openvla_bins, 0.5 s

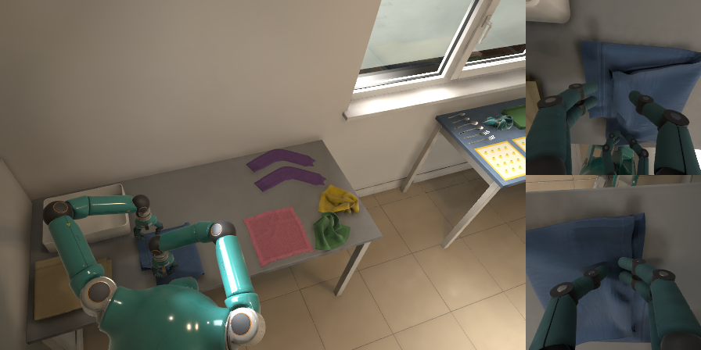R -420 421 1606, -5 65 76, -94 23 -26, 14, tips 0 -16 145, 12 15 147, -12 16 147. L -505 266 1649, -8 65 76, 94 -21 28, 44, tips 0 31 146, 12 -30 147, -12 -30 147. Base. Camera 1567, 7 -65 -76

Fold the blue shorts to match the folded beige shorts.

129 126 126 128 128 128 30 128 128 128 128 128 128 128 128 128 128 128 128 128 128 128 89 128 128 128 128 128 128 128 128 128 128 128 128
